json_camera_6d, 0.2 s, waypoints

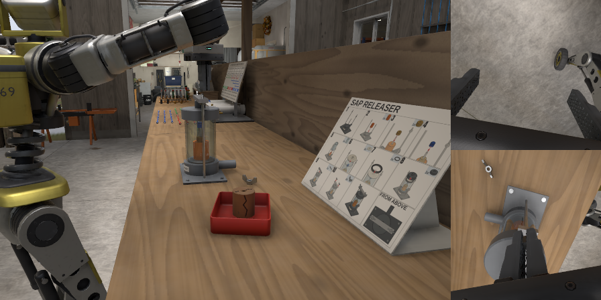R -61 -189 983, 1 97 23, -78 15 -60, 4. L -789 -225 1366, 1 97 23, 70 16 -70, 110. Base. Camera 342, -1 -97 -23
{"right": {"position": [-0.061, -0.189, 0.983], "rotation": [0.620, 0.177, -0.764, -0.784, 0.153, -0.601], "gripper": 0.004}, "left": {"position": [-0.789, -0.225, 1.366], "rotation": [0.714, -0.166, 0.681, 0.701, 0.160, -0.695], "gripper": 0.110}, "base": [0.000, 0.000, 0.000]}

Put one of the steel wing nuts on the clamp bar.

{"right": {"position": [-0.057, -0.186, 0.987], "rotation": [0.620, 0.177, -0.764, -0.784, 0.154, -0.601], "gripper": 0.000}, "left": {"position": [-0.789, -0.225, 1.367], "rotation": [0.714, -0.166, 0.681, 0.701, 0.160, -0.695], "gripper": 0.110}, "base": [-0.001, 0.000, 0.000]}
